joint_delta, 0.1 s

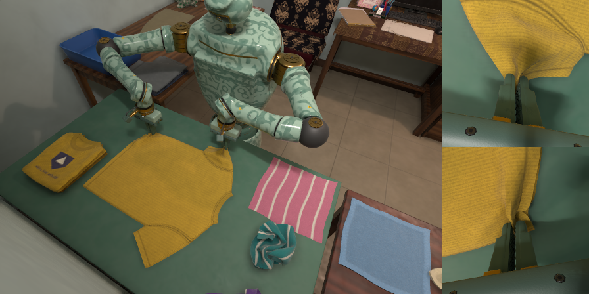R joints 104 49 -96 121 -127 100 41, 466 -194 781, 0 1 -100, 0 -100 -1, 4. L joints 106 37 -97 134 116 -103 -51, 388 122 795, 0 1 -100, 0 -100 -1, 4. Torso joints 167. Base. Camera 962 390 1541, -57 -29 -77, -48 87 3

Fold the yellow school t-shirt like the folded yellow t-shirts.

R515497507489514512484496 L533501516478551490478496 B500500500
